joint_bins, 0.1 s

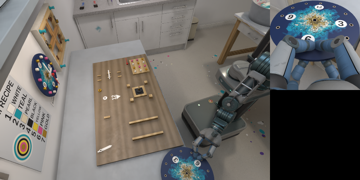R joints -75 59 41 113 -14 -37 121, 641 391 20, 79 43 -44, 7 -77 -63, 16, tips 0 -11 155, 12 0 156, 0 24 156, -24 0 155. Torso joints 543. Base. Camera 967 509 839, -15 -62 -77, -95 31 -6

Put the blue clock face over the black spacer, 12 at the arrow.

128 131 133 131 119 110 120 0 128 128 128 128 128 128 128 128 128 128 128 128 128 128 128 128
